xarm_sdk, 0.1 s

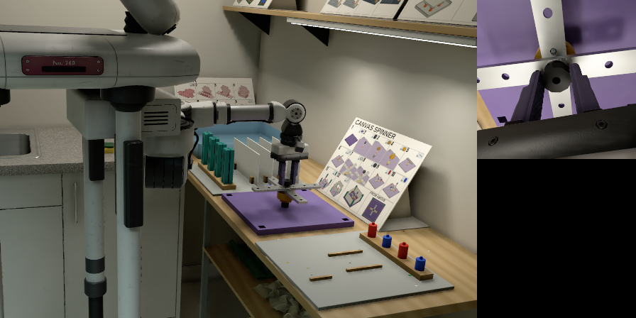R 743 245 109, 0 0 -100, -100 1 0, 31. Base. Camera -192 -1187 644, 45 85 -27, 89 -45 6
arm.set_servo_cartesian([743.3, 245.1, 108.6, 179.9, -0.1, -90.5])
arm.set_gripper_position(237)
base.move(0.0, 0.0, 0.0)

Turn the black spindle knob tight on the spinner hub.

arm.set_servo_cartesian([743.2, 243.1, 108.6, 180.4, 0.0, -117.0])
arm.set_gripper_position(0)
base.move(0.1, 0.2, 0.0)
